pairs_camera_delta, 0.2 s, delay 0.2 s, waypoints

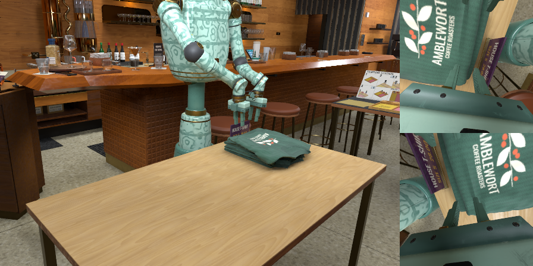R 206 -53 1673, 6 92 38, 69 23 -69, 32. L 294 -79 1765, -14 97 21, -69 -24 68, 32. Base. Camera 597, 3 -95 -30

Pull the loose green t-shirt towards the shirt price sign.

R: position x=-1 y=+33 z=+11 rotation rx=-0.7 ry=-0.1 rz=+0.1 | L: position x=-1 y=+33 z=+10 rotation rx=+0.2 ry=+0.2 rz=-0.7 | base forward=+0 left=+0 turn_left=+0.0
